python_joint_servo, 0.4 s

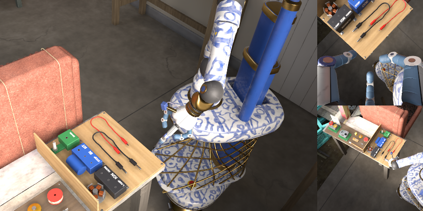R joints -42 5 17 126 -36 51 -138, 336 245 875, 41 -16 -90, -71 -67 -21, 55, tips 0 -44 145, 27 16 134, -27 16 134. Torso joints 390. Camera 704 959 1787, -29 -66 -70, -95 30 11
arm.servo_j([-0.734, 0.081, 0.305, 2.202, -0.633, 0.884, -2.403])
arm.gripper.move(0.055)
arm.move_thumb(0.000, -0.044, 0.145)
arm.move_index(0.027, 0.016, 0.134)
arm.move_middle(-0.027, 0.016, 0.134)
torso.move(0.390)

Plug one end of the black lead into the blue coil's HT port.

arm.servo_j([-0.593, 0.196, 0.245, 2.125, -0.293, 0.791, -2.419])
arm.gripper.move(0.033)
arm.move_thumb(0.000, -0.026, 0.133)
arm.move_index(0.021, 0.012, 0.132)
arm.move_middle(-0.021, 0.012, 0.132)
